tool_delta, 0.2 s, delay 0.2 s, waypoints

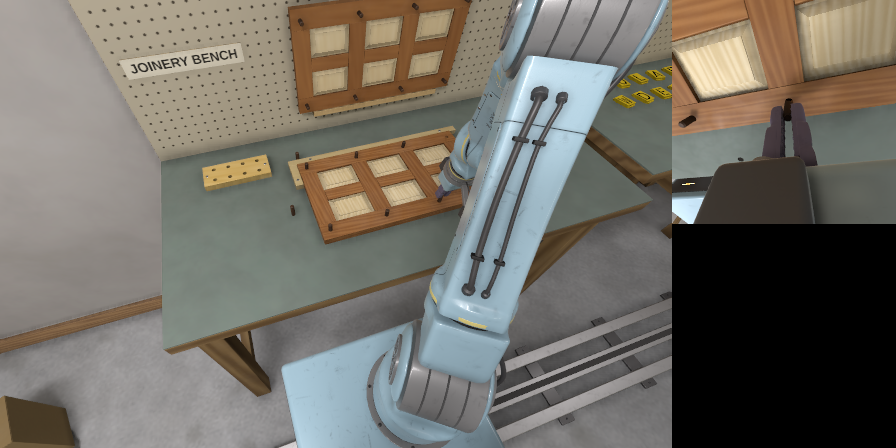R 252 579 520, -9 96 26, 95 1 31, 8. Base. Camera 634, 0 80 59, 100 0 0

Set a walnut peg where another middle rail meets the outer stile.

R494500519500500500492 B500501500
